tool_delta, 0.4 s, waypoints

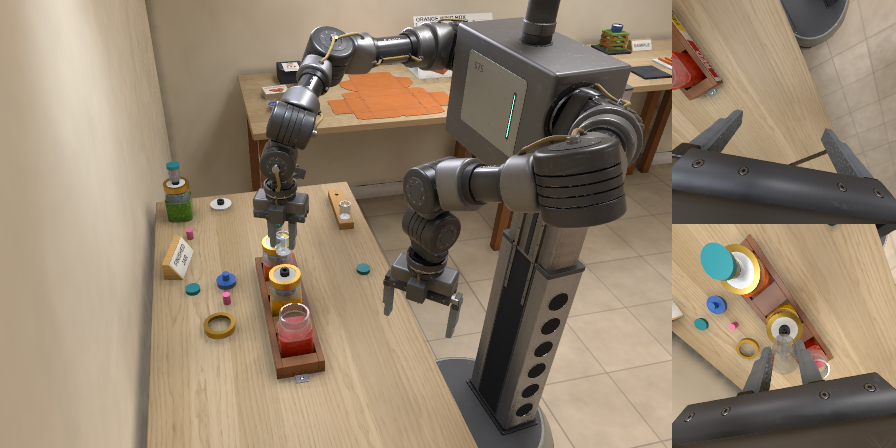R -107 755 1021, 0 100 0, 98 0 -18, 31. L 163 740 769, 0 100 0, 89 0 -46, 110. Base. Camera 1832, 1 57 82, 100 -1 0

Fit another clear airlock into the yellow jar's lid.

R502500516500500500495 L500499500500500500500 B501500500
